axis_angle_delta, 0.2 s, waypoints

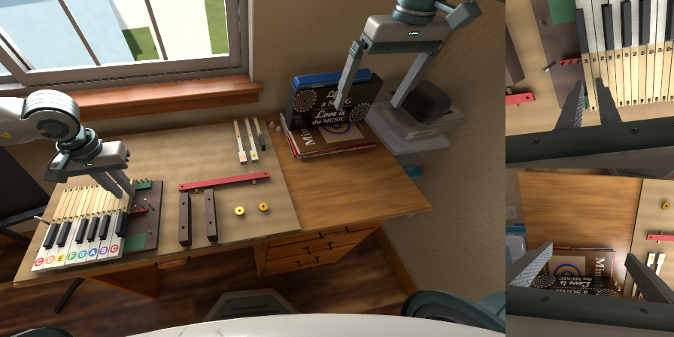R 527 -309 281, 0 0 -100, 0 100 0, 128. L 456 319 79, 0 0 -100, -11 99 0, 21. Base. Camera 129 -6 577, 61 -5 -79, -8 -100 0

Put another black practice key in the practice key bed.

right position: 0.0 0.0 0.0; rotation: 0.98 0.18 0.00 0.1
left position: 0.0 0.0 -0.9; rotation: 0.76 -0.02 -0.65 0.6; gripper: 2.7
base: 0.0 0.0 0.0
